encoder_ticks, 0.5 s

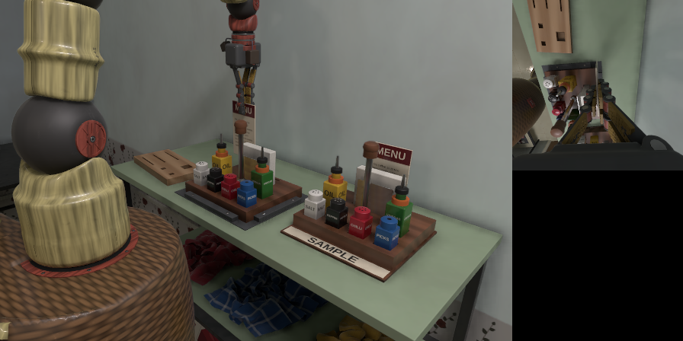R joints -8 13 27 80 0 60 112, 637 85 209, 1 0 -100, 97 -25 1, 2. Torso joints 213. Base. Camera -282 -547 460, 78 50 -37, 54 -84 1
1958,2191,2355,2958,2048,2725,3324,2,213,0,0,2048

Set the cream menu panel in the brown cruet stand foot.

2057,2154,2370,3003,2047,2711,3209,0,213,0,0,2048
